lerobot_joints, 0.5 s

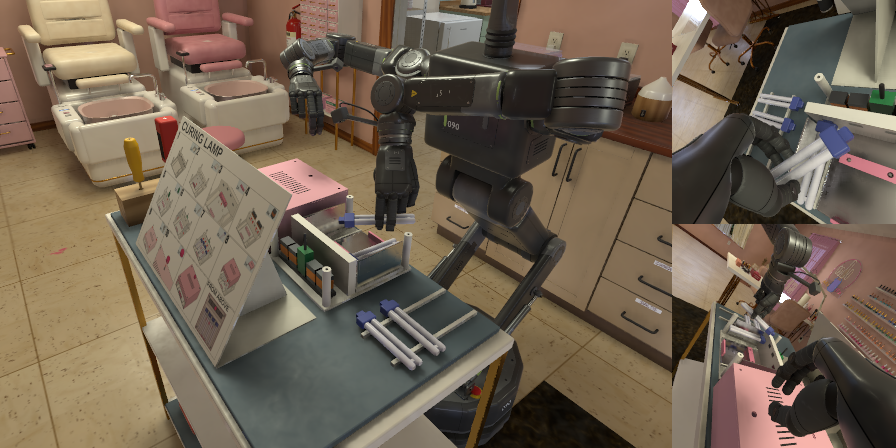R joints 56 92 -43 125 134 -44 -45, 373 -236 203, 19 37 -91, 41 81 42, 14, tips 15 32 125, 24 61 126, 6 61 125, -10 40 66, -21 40 59. L joints 118 24 -106 108 87 -97 128, 452 99 144, -13 -10 -99, -64 -75 16, 21, tips 15 -30 124, 24 -66 125, 6 -66 125, -11 -43 56, -22 -42 51. Torso joints 240. Base. Camera 979 609 577, -53 -66 -53, -79 62 2
{"right_j1.pos": 56.1, "right_j2.pos": 92.1, "right_j3.pos": -43.4, "right_j4.pos": 125.4, "right_j5.pos": 133.7, "right_j6.pos": -44.0, "right_j7.pos": -44.5, "right_grip.pos": 15, "right_thumb_x.pos": 14.8, "right_thumb_y.pos": 31.9, "right_thumb_z.pos": 124.6, "right_index_x.pos": 24.0, "right_index_y.pos": 61.3, "right_index_z.pos": 125.5, "right_middle_x.pos": 6.3, "right_middle_y.pos": 61.4, "right_middle_z.pos": 125.2, "right_ring_x.pos": -9.8, "right_ring_y.pos": 40.0, "right_ring_z.pos": 65.9, "right_little_x.pos": -21.5, "right_little_y.pos": 39.5, "right_little_z.pos": 59.1, "left_j1.pos": 117.7, "left_j2.pos": 24.3, "left_j3.pos": -105.9, "left_j4.pos": 107.7, "left_j5.pos": 87.5, "left_j6.pos": -96.7, "left_j7.pos": 128.1, "left_grip.pos": 22, "left_thumb_x.pos": 15.2, "left_thumb_y.pos": -29.6, "left_thumb_z.pos": 123.9, "left_index_x.pos": 23.5, "left_index_y.pos": -65.9, "left_index_z.pos": 125.0, "left_middle_x.pos": 5.7, "left_middle_y.pos": -65.6, "left_middle_z.pos": 124.6, "left_ring_x.pos": -10.6, "left_ring_y.pos": -42.6, "left_ring_z.pos": 55.8, "left_little_x.pos": -22.2, "left_little_y.pos": -42.1, "left_little_z.pos": 50.8, "t1.pos": 240.3, "forward.pos": 0.0, "left.pos": 0.0, "turn_left.pos": 0.0}

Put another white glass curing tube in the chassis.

{"right_j1.pos": 56.0, "right_j2.pos": 91.9, "right_j3.pos": -43.5, "right_j4.pos": 125.4, "right_j5.pos": 133.4, "right_j6.pos": -43.8, "right_j7.pos": -44.4, "right_grip.pos": 15, "right_thumb_x.pos": 14.6, "right_thumb_y.pos": 31.6, "right_thumb_z.pos": 124.5, "right_index_x.pos": 24.0, "right_index_y.pos": 61.3, "right_index_z.pos": 125.5, "right_middle_x.pos": 6.3, "right_middle_y.pos": 61.5, "right_middle_z.pos": 125.2, "right_ring_x.pos": -9.8, "right_ring_y.pos": 40.0, "right_ring_z.pos": 66.0, "right_little_x.pos": -21.2, "right_little_y.pos": 39.5, "right_little_z.pos": 58.8, "left_j1.pos": 114.0, "left_j2.pos": 1.3, "left_j3.pos": -108.0, "left_j4.pos": 85.1, "left_j5.pos": 103.9, "left_j6.pos": -101.6, "left_j7.pos": 157.5, "left_grip.pos": 6, "left_thumb_x.pos": 16.7, "left_thumb_y.pos": -45.2, "left_thumb_z.pos": 119.1, "left_index_x.pos": 22.6, "left_index_y.pos": -58.4, "left_index_z.pos": 123.0, "left_middle_x.pos": 5.9, "left_middle_y.pos": -58.4, "left_middle_z.pos": 122.0, "left_ring_x.pos": -10.8, "left_ring_y.pos": -42.9, "left_ring_z.pos": 55.7, "left_little_x.pos": -21.6, "left_little_y.pos": -41.7, "left_little_z.pos": 51.1, "t1.pos": 241.6, "forward.pos": -0.1, "left.pos": 0.0, "turn_left.pos": 0.0}
